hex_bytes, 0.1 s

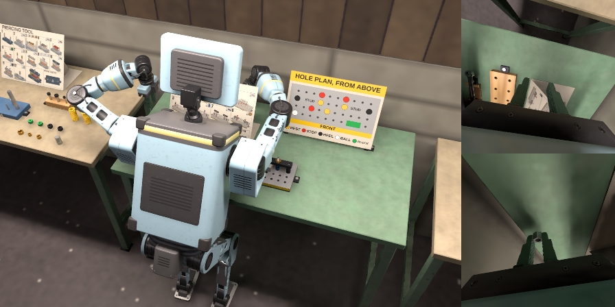R 18 1431 1731, -39 90 19, -45 0 -89, 16. L -419 1301 1562, 0 100 0, 34 0 94, 36. Base. Camera 1468, -3 73 68, 100 4 0

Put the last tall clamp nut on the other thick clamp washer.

7E5811774800800800FFF800800800800800800ABE800800800
